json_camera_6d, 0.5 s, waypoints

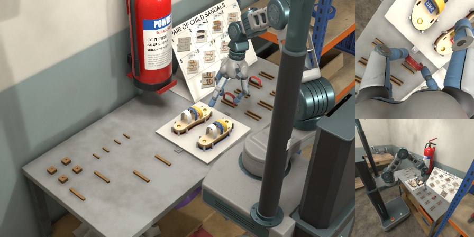R 193 -86 1957, -10 84 54, -74 -42 52, 47, tips 0 -32 157, 109 0 150, 0 34 157, -107 0 150. Base. Camera 1263, 0 -77 -63
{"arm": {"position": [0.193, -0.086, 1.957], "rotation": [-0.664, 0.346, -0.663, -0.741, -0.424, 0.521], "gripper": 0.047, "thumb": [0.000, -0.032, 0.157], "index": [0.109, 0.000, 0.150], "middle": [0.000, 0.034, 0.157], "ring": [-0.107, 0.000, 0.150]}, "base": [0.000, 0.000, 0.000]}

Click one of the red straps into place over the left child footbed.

{"arm": {"position": [0.092, -0.058, 1.937], "rotation": [-0.662, 0.344, -0.666, -0.742, -0.425, 0.518], "gripper": 0.032, "thumb": [0.000, -0.028, 0.156], "index": [0.107, 0.000, 0.151], "middle": [0.000, 0.026, 0.155], "ring": [-0.107, 0.000, 0.150]}, "base": [0.000, 0.000, 0.000]}
